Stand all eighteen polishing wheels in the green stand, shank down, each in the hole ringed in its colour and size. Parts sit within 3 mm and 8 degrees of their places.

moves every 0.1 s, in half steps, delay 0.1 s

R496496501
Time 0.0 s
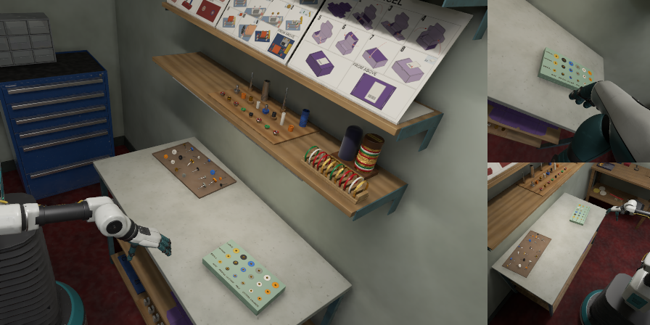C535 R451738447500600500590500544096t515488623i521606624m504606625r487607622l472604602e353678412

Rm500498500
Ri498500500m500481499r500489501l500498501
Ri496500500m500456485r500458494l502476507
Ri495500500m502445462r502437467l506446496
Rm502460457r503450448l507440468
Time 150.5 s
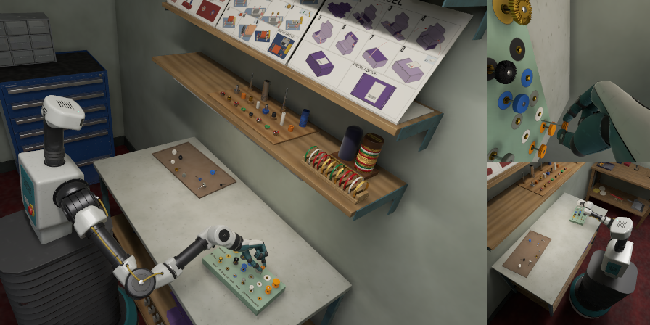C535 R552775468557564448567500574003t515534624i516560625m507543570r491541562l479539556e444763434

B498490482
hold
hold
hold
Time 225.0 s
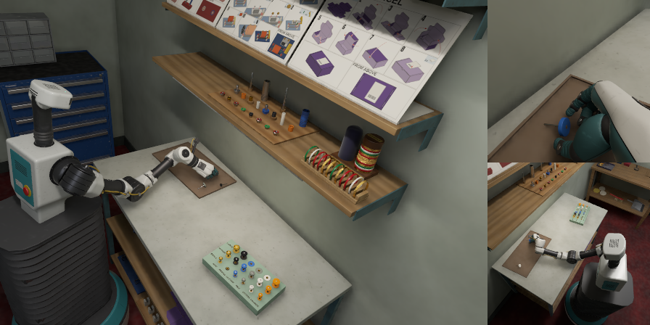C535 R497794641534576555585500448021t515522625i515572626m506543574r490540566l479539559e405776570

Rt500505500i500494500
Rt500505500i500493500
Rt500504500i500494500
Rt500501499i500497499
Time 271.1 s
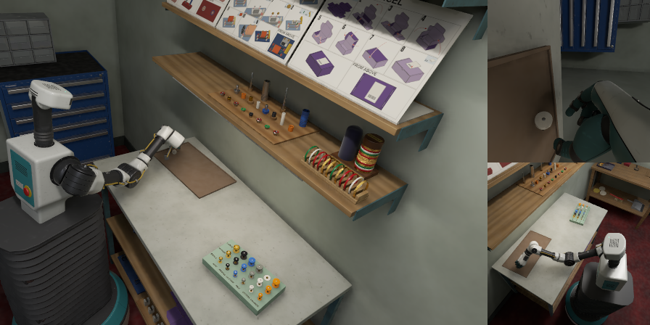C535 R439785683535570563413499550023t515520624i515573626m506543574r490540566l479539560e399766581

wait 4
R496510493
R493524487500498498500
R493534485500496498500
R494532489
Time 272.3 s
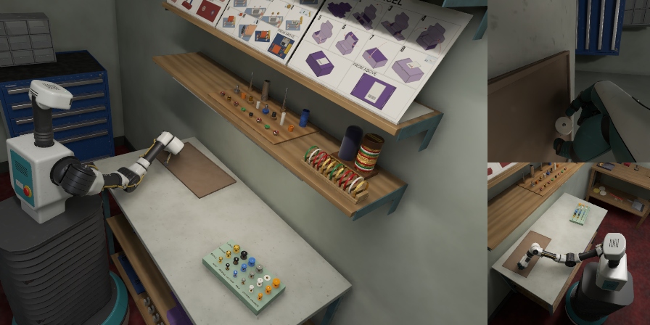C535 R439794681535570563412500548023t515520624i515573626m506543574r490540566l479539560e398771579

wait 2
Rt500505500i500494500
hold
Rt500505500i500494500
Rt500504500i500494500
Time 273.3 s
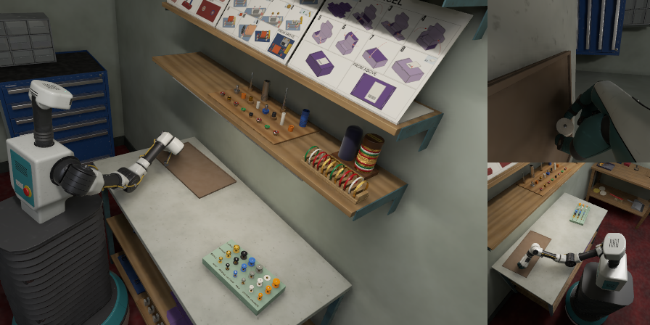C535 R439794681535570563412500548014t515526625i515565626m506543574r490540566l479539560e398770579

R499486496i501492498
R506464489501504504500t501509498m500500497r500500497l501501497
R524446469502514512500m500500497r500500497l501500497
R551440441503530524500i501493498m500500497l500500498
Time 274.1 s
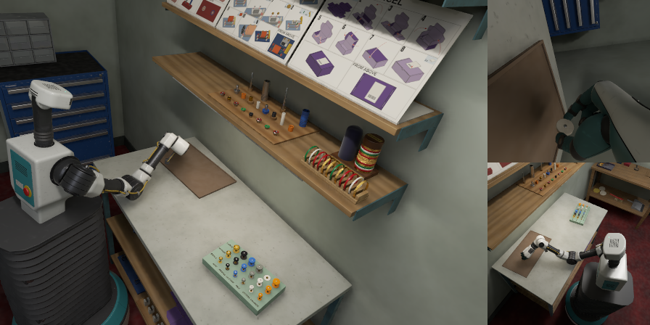C535 R454781663535576555432480571009t516529624i516562625m506544567r491540559l479539554e407778567

R581468408504548538500
R581470406504548538500i501493498m500501498r500501499l500501499
R581474406504548538500
R581476406504548538500
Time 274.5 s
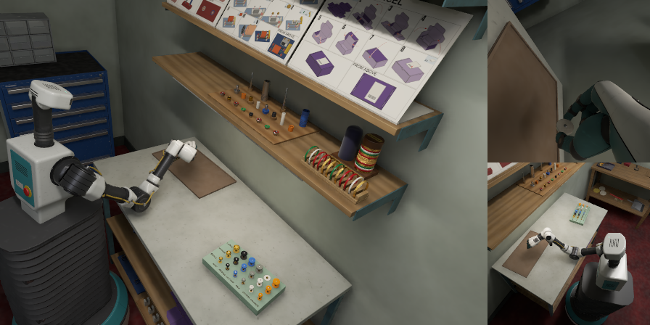C535 R470775645530584546465465587009t516529624i516562625m506544564r490541557l478541552e418782553

R583476406503548536500r500502499
R585478403504548538500
R587478403504550538500
R588480399504550540500
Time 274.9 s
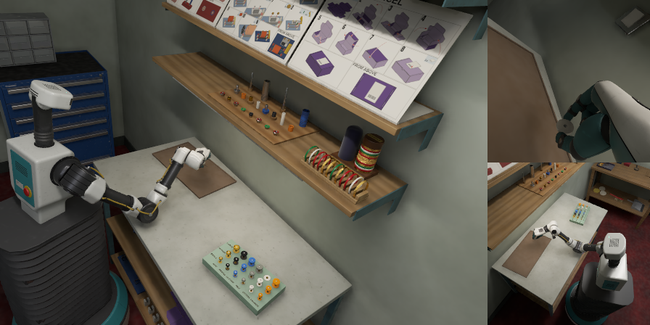C535 R487772626522589539505459591009t516529624i516562625m506545564r490543556l478541552e430780537

R591480396504552540500
R593482396504552540500
R593484394502554542500
R593486394502554542500
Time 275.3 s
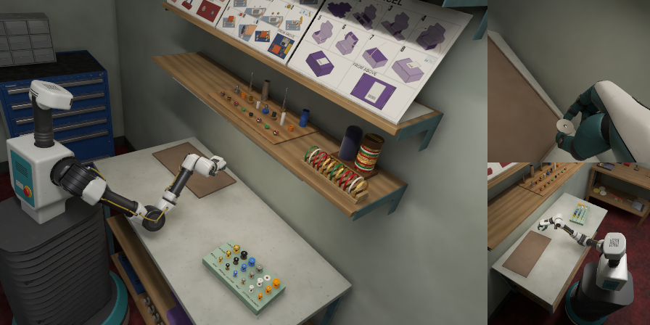C535 R505769606510593536546464581009t516529624i516562625m506545564r490543556l478541552e440773521

R591488394504554540500
R593490394504554540500
R593494394504552540500
R591500394504552540500
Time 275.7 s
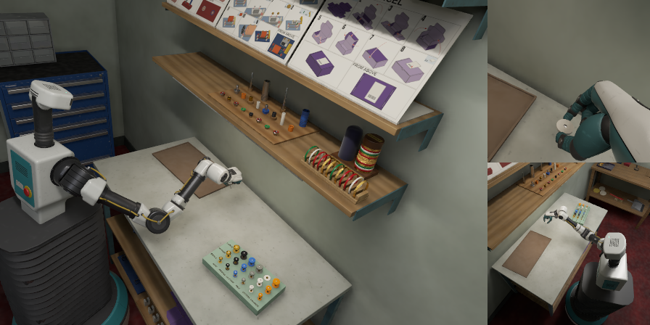C535 R523768585496593537580480557009t516529624i516562625m506545564r490543556l478541552e446763513

R577510407503546534500
R556516432501534526500
R531516461499520515500
hold
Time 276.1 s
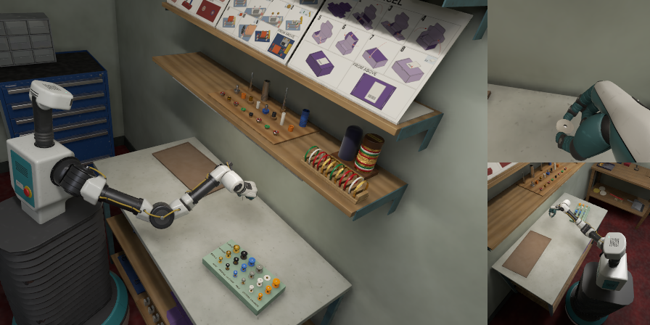C535 R537770569486590542595499532009t516529624i516562625m506545564r490543556l478541552e450756514

hold
R496496501
hold
R496498499500500500500
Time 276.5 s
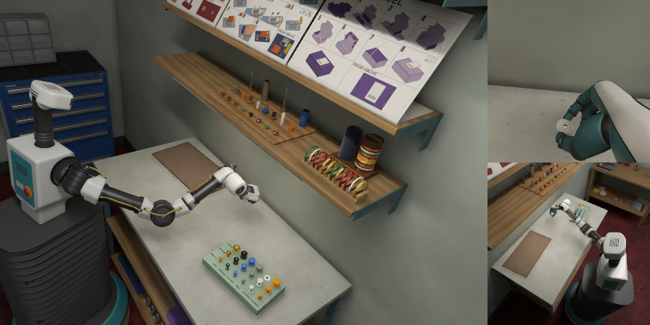C535 R538771568487590541595500531009t516529624i516562625m506545564r490543556l478541552e449756515

hold
R496496499
B499495494
B497486483
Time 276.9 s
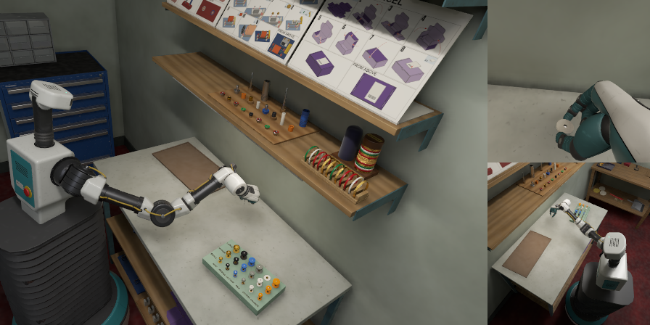C535 R539771567487590541595500530009t516529624i516562625m506545564r490543556l478541552e450756513

B496476471
B494468460
B492462453
B491459449
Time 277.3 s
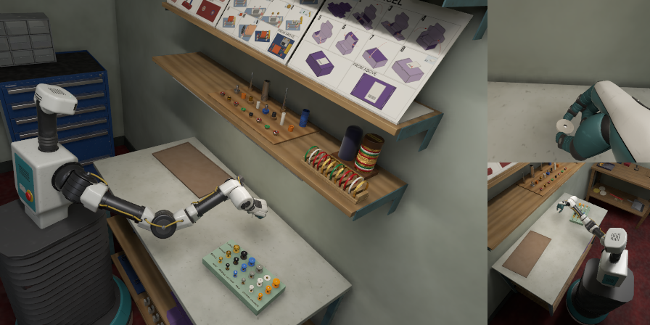C535 R548772539490590542598501521009t516529624i516562625m506545564r490543556l478541552e454755499

B491458448
B491459449
B492463454
B493471463
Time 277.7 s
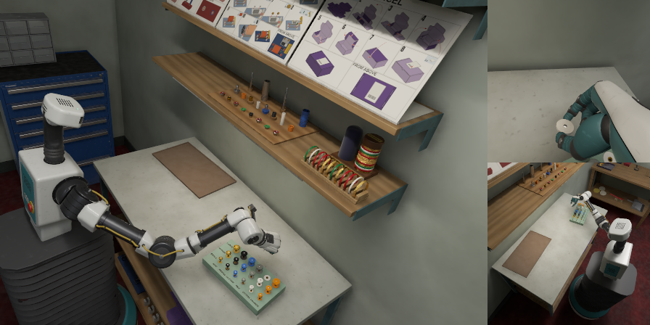C535 R558771493497590544600500506009t516529624i516562625m506545564r490543556l478541552e459756467

B496480474
B498489486
hold
hold
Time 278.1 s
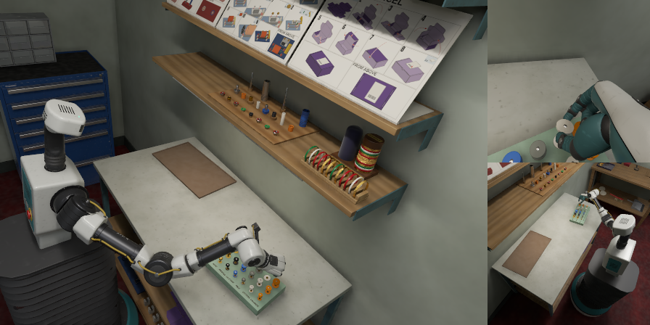C535 R560771472500590544600500500009t516529624i516562625m506545564r490543556l478541552e459756449

hold
hold
R497498496
R496500499
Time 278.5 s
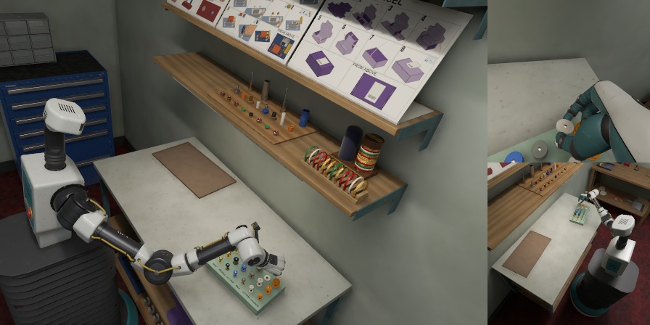C535 R560771473500590544600500500009t516529624i516562625m506545564r490543556l478541552e459756449

R496504501
R496506501
R498508498
R498508498
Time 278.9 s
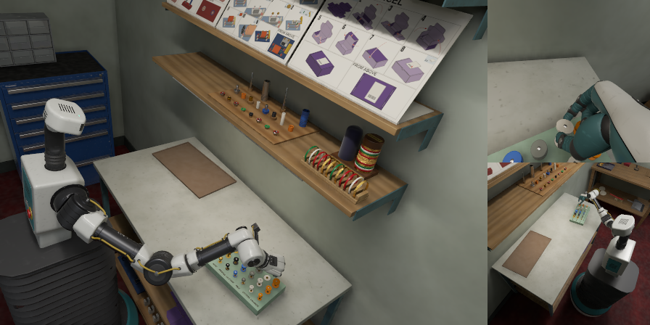C535 R560773473500590544600500500009t516529624i516562625m506545564r490543556l478541552e459756449

R498508498
R498508498t500507498i500495499
R498508498500500502500
R496508499
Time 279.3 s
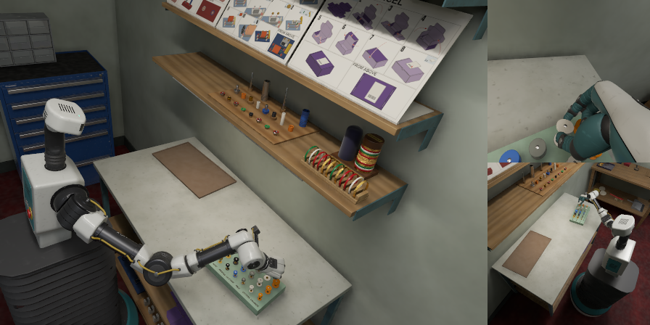C535 R561776472499590544600501500009t515530624i515563625m506545564r490543556l478541552e459757449

R496508501i501493498
R496508499498500500500
R498508498
R498506498
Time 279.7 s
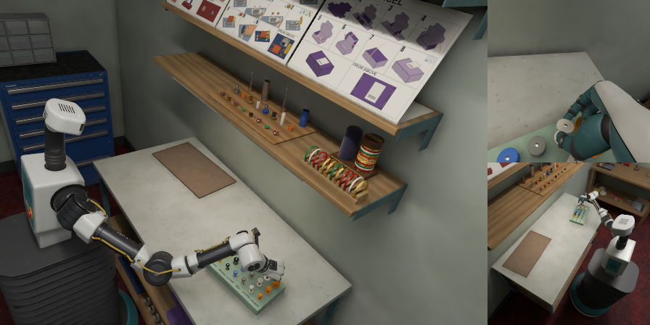C535 R561778472498590543600502500008t515530623i515562625m506545564r490543556l478541552e459757450

R498504498
R496502499
R496502501
R496502501
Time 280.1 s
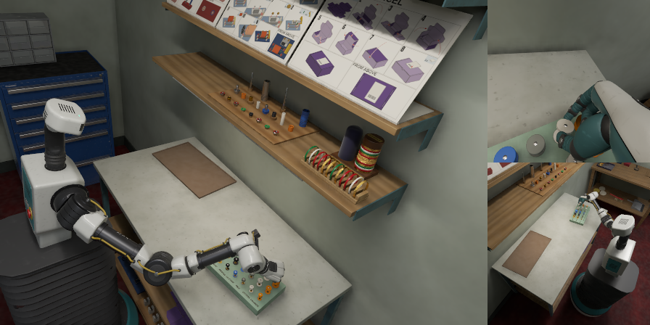C535 R561780472498590543600502500008t515530623i515562625m506545564r490543556l478541552e459758449

R496502501
R496502501
R496502501
R496504501
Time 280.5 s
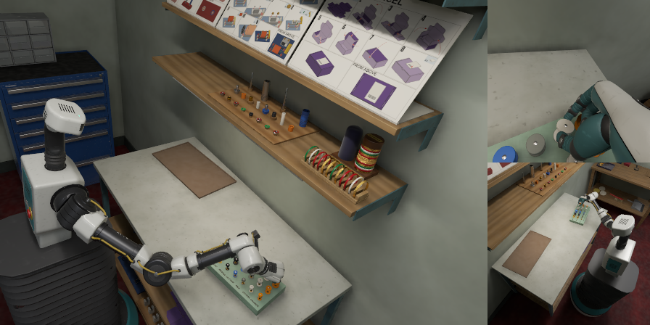C535 R561781472498590543600502500008t515530623i515562625m506545564r490543556l478541552e458758450

R496504499
R496506499
R496508501
R496508501
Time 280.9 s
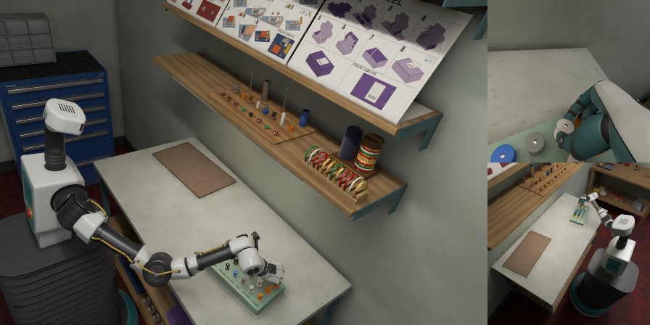C535 R561783472498590543600502500008t515530623i515562625m506545564r490543556l478541552e458759449

R496508501
R496508501
R496506501
hold
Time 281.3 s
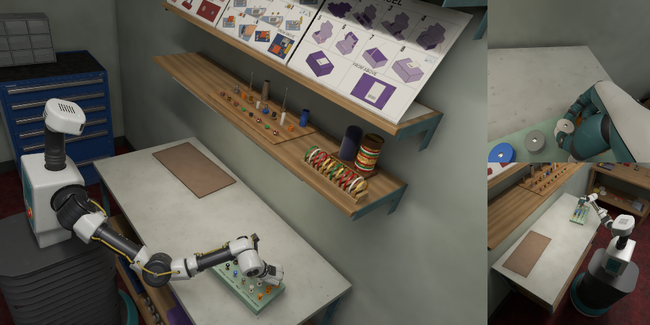C535 R561785472498590543600502500008t515530623i515562625m506545564r490543556l478541552e458760450

hold
hold
Rt501506499
Rt500503499i500497499
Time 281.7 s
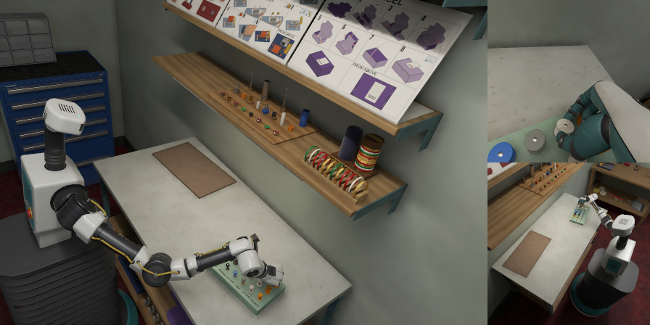C535 R561785472498590543600502500008t516530624i515562625m506545564r490543556l478541552e458760450

R496494501t499500500i500501500
Rt500498500i500503500
R496488501t500496500i500504500
R496474499t500492500i500509500m500500502r500499502l500500502
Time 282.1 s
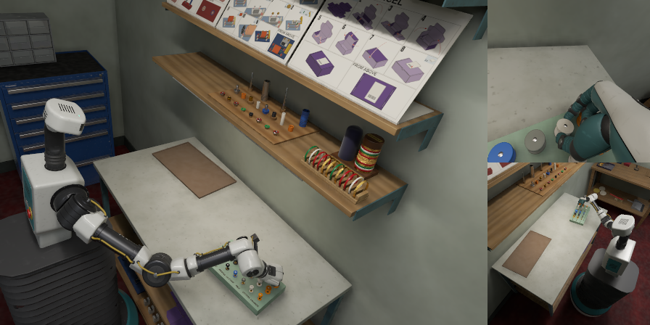C535 R561785472498590543600502500012t515527624i515565625m506545564r490543556l478541552e458759450

R493456497t500493500i500507500m500501504r500497504l500500503
R482434483t500496500m500498507r500497504l500499503
R471422465m500499507r500497504l501497504
R458422443i500501500l501498503
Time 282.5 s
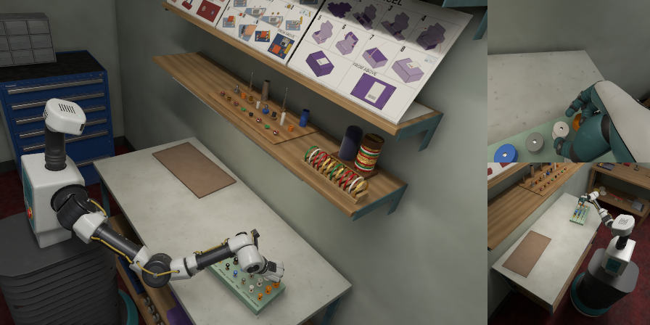C535 R558774469499590543600501500021t515521624i515572625m506543571r490540561l478540556e457757444

R451434438m500500503r500500502l501499504
R457452448r500500502l500500502
R468470464
R482486483m500500501r500500502l500500501
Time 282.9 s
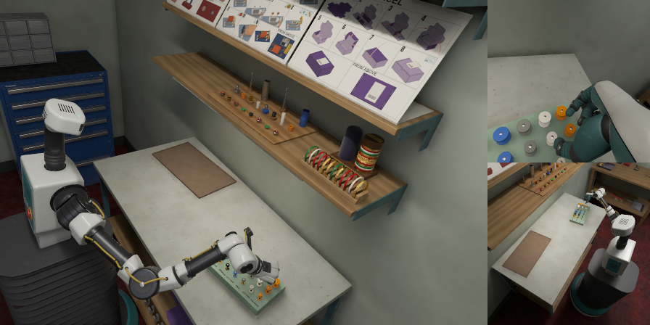C535 R551765458499590543600501500022t515521624i515573625m506543574r490539564l479539559e451750428

Rr500501501
Rr500501501
Rr500501501
hold
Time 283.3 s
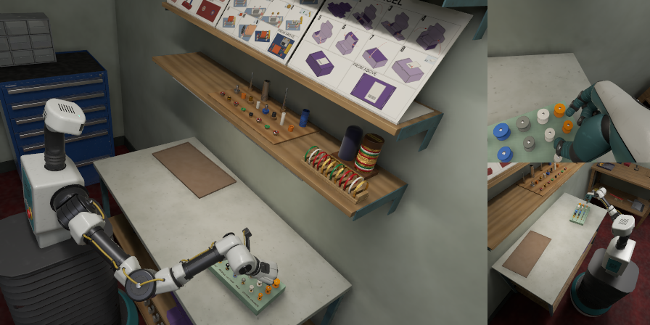C535 R551765458498590543600502500022t515521624i515573625m506543574r490540565l479539560e451749427

hold
R496496499
R496496499
hold
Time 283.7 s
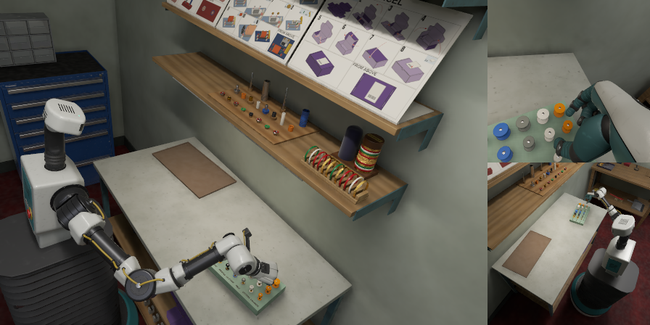C535 R550765458498590543600502500022t515521624i515573625m506543574r490540566l479539560e451749426

hold
hold
hold
hold
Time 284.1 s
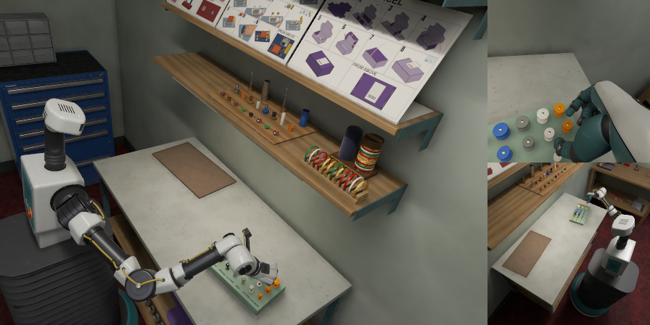C535 R550765457498590543600502500022t515521624i515573625m506543574r490540566l479539560e451749426

done
